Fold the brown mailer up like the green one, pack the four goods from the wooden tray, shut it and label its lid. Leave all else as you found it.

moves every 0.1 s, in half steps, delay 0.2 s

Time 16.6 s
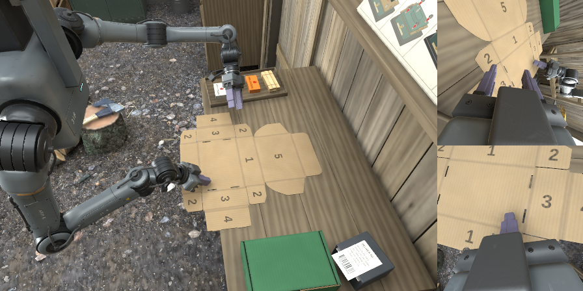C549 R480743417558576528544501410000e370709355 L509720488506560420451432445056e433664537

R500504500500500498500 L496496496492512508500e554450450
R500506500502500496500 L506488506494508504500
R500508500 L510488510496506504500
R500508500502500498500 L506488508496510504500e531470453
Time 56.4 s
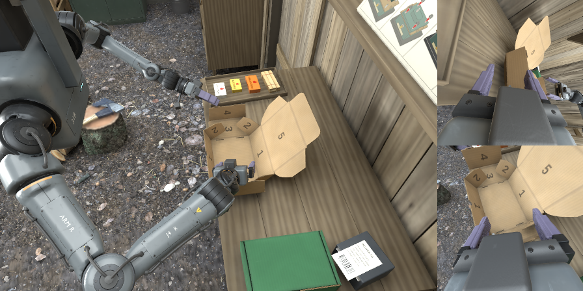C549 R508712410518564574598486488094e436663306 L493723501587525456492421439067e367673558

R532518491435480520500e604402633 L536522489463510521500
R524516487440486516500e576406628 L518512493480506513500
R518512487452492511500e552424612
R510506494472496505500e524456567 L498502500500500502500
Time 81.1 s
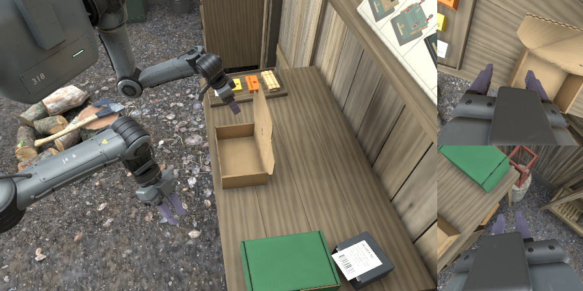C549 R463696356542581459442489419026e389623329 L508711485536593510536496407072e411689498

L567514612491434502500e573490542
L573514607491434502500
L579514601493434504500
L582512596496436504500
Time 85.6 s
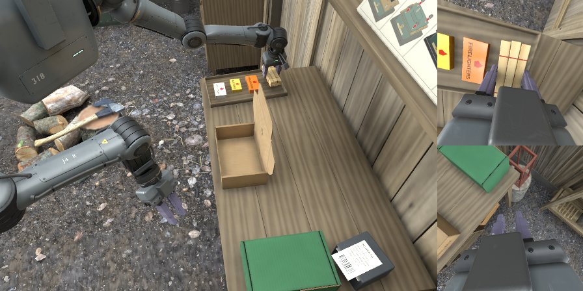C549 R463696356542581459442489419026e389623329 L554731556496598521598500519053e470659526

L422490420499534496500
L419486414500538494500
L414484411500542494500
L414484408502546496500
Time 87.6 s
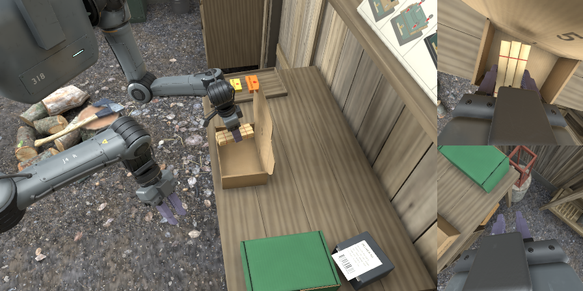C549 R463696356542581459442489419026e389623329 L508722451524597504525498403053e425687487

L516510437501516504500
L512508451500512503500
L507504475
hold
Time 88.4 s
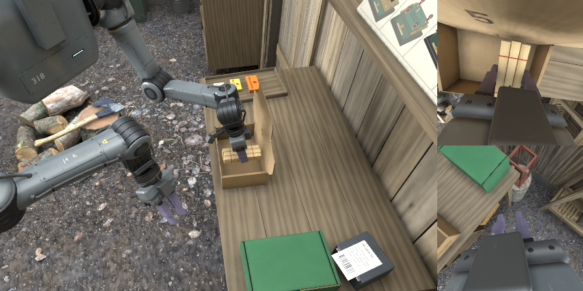C549 R463696356542581459442489419026e389623329 L513725432521598502509500400053e438683483

L503536503
L504560502
L503570503
L501566501
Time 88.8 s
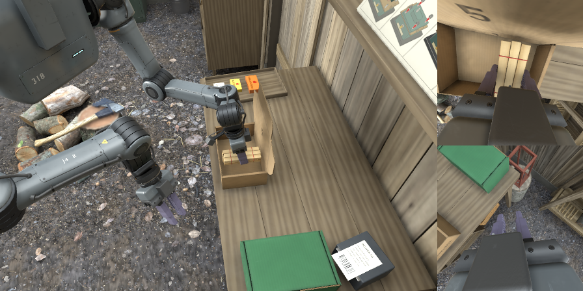C549 R463696356542581459442489419026e389623329 L513728432521598502509500400053e440683486

L499552501
L500532500500500500514
L500514500
hold
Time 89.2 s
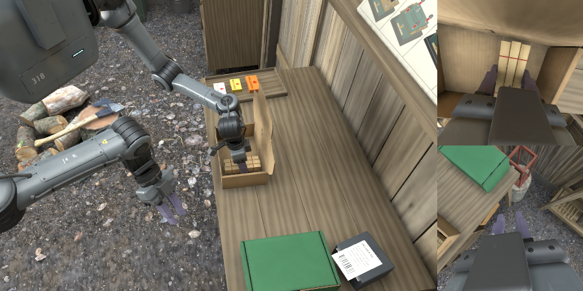C549 R463696356542581459442489419026e389623329 L513742432521598502509500400053e447681495

hold
hold
hold
L500494500
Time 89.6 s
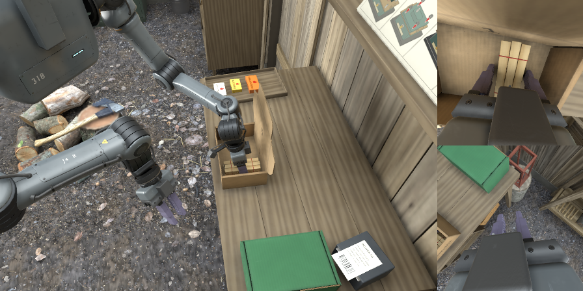C549 R463696356542581459442489419026e389623329 L513744432521598502509501400067e448681496

L499476499
L500448497
L500416497
L499408520497494500505
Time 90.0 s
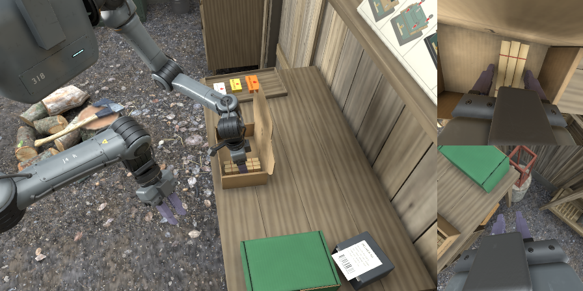C549 R463696356542581459442489419026e389623329 L513740432521598502509501400067e447681495

L492432575493480495500e426522470
L489456624492466491500e419526506
L488470644493458490500e421522526
L489476642495454488500e433516537
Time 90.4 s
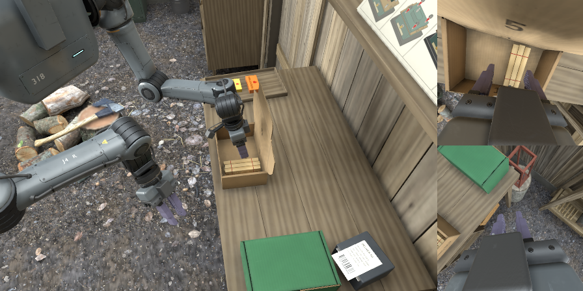C549 R463696355542581459442489419026e389623329 L512724442523597500519496402067e434685485

L495484640496450487500e448512550
L499492642498444489500
L505502642500440492500
L511512636502436493500
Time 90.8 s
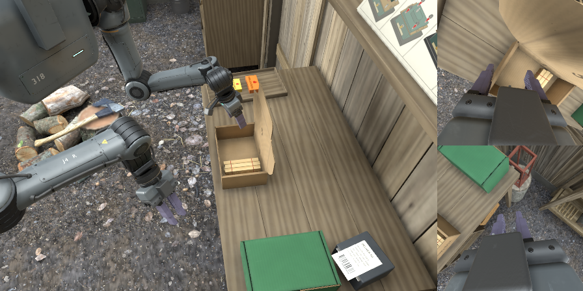C549 R463696356542581459442489419026e389623329 L510719473530595506551489415072e419689493

L522518631502434496500
L531520629501436501500
L540518624500440506500e550490528
L545514618498444507500e567486517
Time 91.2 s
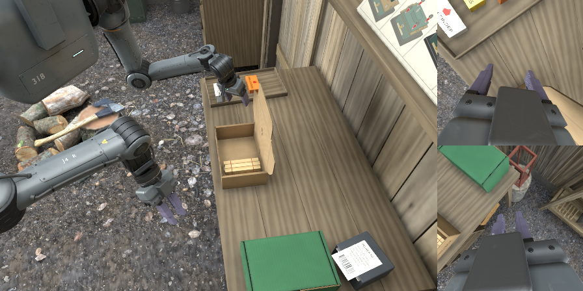C549 R463696356542581459442489419026e389623329 L514722503527594521585487449072e417688508

L550506611495450510500
L550500603494456511500
L547494590492464510500
L543490577492472510500
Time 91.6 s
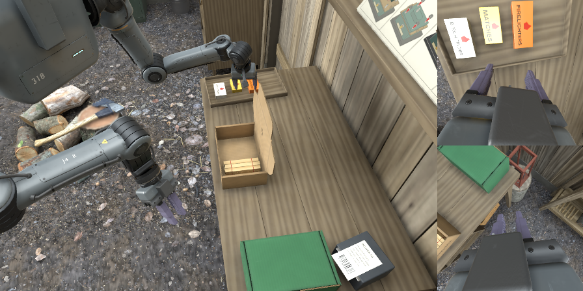C549 R463696356542581459442489419026e389623329 L524725529511596526599492488072e431685513

L537490567492478510500
L529490549494484505500
L514494525
hold
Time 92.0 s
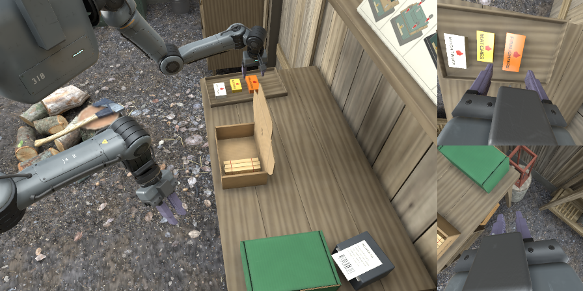C549 R463696356542581459442489419026e389623329 L532723545499598521600500509072e447679517

hold
hold
L499528517500500500497
L497556532
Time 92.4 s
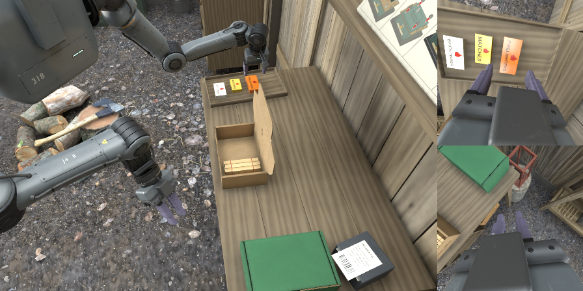C549 R463696356542581459442489419026e389623329 L533722547498598521599500510072e449677519

L494566532
L498564518
L500562506500500500497
L499556501
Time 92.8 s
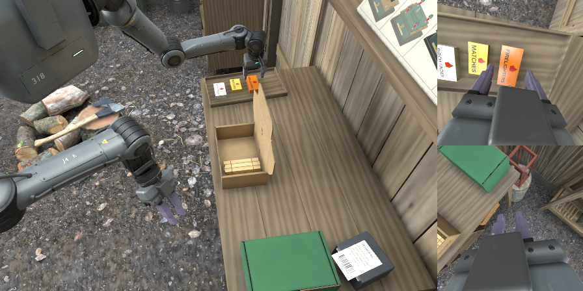C549 R463696356542581459442489419026e389623329 L533734553498598521599500511069e448676524

L499534501499500499497
hold
L503500500500500500497
hold
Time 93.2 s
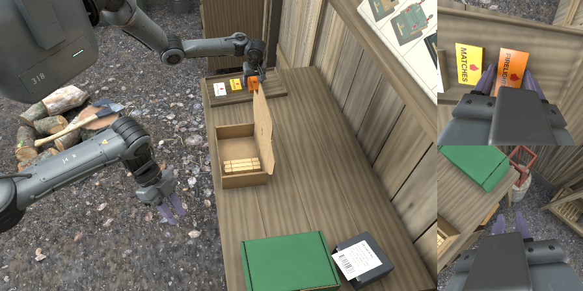C549 R463696356542581459442489419026e389623329 L532743553498598521599500511062e448675527

L501498499500500500497
hold
L500500500500500500497
L500500500
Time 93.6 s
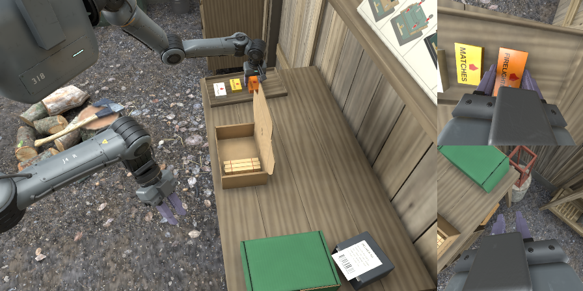C549 R463696356542581459442489419026e389623329 L533743553497598521599500511056e448675527

L500500500500500500497
hold
L500500500500500500497
hold
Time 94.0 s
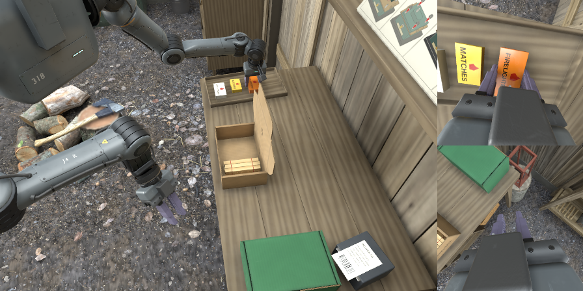C549 R463696356542581459442489419026e389623329 L533743553497598521599500511051e448675527

hold
L500498500
L500482500
L500462500
L501440499
L496430493501502499500
L474446456502518496500e466530460
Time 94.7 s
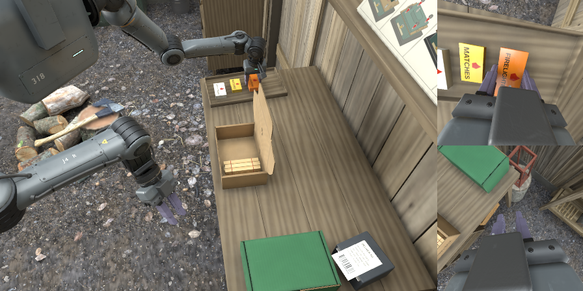C549 R463696356542581459442489419026e389623329 L533739553498598521599500511051e448675526

L447470418503534492500e433546442
L435482396505542490500
L438480394505546490500
L448478396506550492500
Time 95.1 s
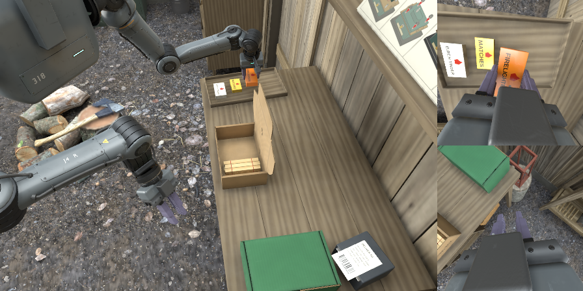C549 R463696356542581459442489419026e389623329 L527727544505597522600496498051e440682517

L451478393507552493500
L457478390509554495500
L466480388510556496500e456506475
L477484386510558499500
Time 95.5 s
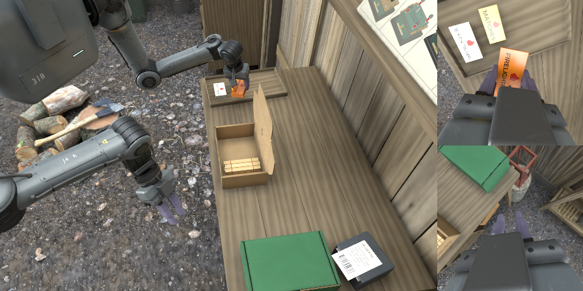C549 R463696356542581459442489419026e389623329 L515722521520595522592490462051e422688506

L486488383508560503500
L491498381507560507500
L499504380505558509500e519500450
L505510384502552511500e528498448
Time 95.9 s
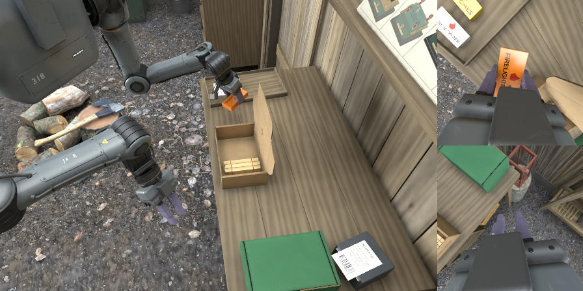C549 R463696356542581459442489419026e389623329 L509718497530594519567494426051e416689501

L508514390501548513500e529496463
L506518403499540514500e527494470
L504520415498534513500e528492466
L505518425497528511500
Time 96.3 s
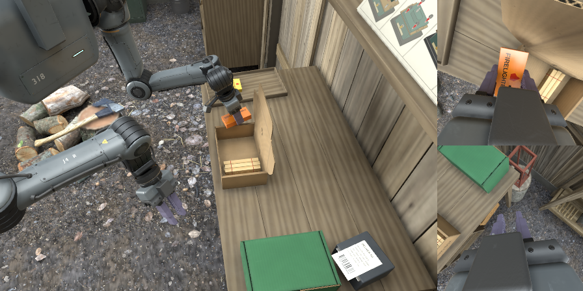C549 R463696356542581459442489419026e389623329 L510720471528595510532500405051e421689492

L506516438497524508500
L503510465498514504500
hold
hold
